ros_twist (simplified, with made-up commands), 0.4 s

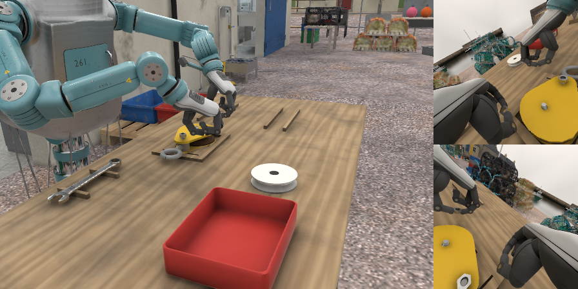R 603 -144 917, -8 25 -97, 93 36 2, 0, tips 18 39 106, 19 52 108, 6 43 74. L 576 10 917, -7 -25 -97, -95 30 -1, 4, tips 18 -33 106, 18 -60 108, 6 -45 63. Base. Camera 973 -935 1243, -37 85 -37, 92 39 -2

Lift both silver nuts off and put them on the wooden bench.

right_twist: {linear: {x: -0.022, y: 0.005, z: 0.003}, angular: {x: 0.00, y: 0.00, z: -0.23}}
right_gripper: {position: 0.011}
right_thumb: {thumb_x: 0.000, thumb_y: -0.036, thumb_z: 0.004}
right_index: {index_x: -0.006, index_y: 0.040, index_z: 0.001}
right_middle: {middle_x: 0.000, middle_y: 0.000, middle_z: 0.000}
left_twist: {linear: {x: 0.022, y: 0.033, z: -0.003}, angular: {x: 0.00, y: 0.00, z: 0.09}}
left_gripper: {position: 0.000}
left_thumb: {thumb_x: 0.000, thumb_y: 0.000, thumb_z: 0.000}
left_index: {index_x: 0.000, index_y: 0.000, index_z: 0.000}
left_middle: {middle_x: 0.000, middle_y: 0.000, middle_z: 0.000}
cmd_vel: {linear: {x: 0.000, y: 0.000}, angular: {z: 0.000}}
